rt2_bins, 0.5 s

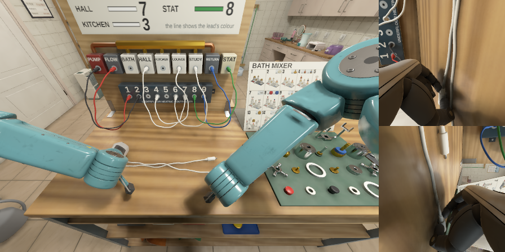R 421 -208 2, -2 -70 -71, 100 -5 3, 5, tips 17 32 106, 18 62 108, 6 44 74. L 468 295 2, 9 70 -71, -99 15 2, 5, tips 17 -32 107, 18 -62 108, 6 -43 74. Base. Head 0 41. Camera 197 0 413, 75 0 -66, 0 -100 0

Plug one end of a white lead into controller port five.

0 128 129 130 128 128 128 253 128 130 126 129 126 126 128 128 127 127 128 130 128 128 128 252 128 126 127 128 130 127 128 128 127 128 128 128 128 128
